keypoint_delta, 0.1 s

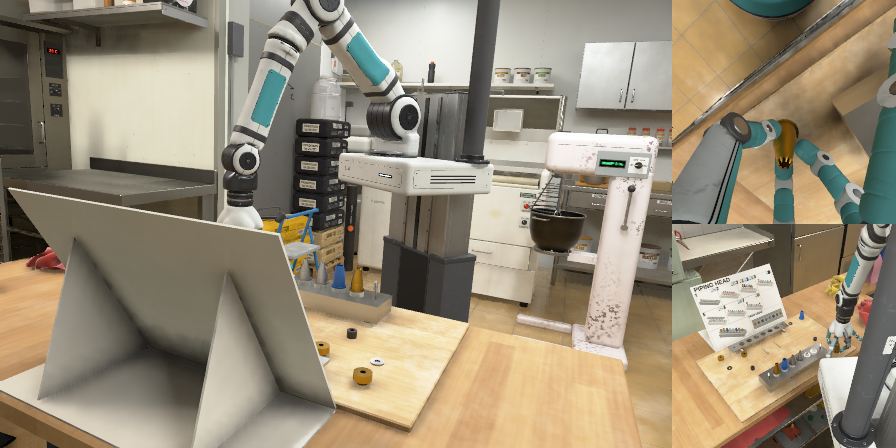R -209 324 1057, 0 100 0, -45 0 -89, 21, tips 0 -18 147, 113 -37 129, 11 15 147, -11 15 147, -113 -37 129. Base. Camera 361, 1 19 98, 100 -6 0

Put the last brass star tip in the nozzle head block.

R500500500493500485508500515t500503499i500500500m497496500r503496500l501500501 B500500500
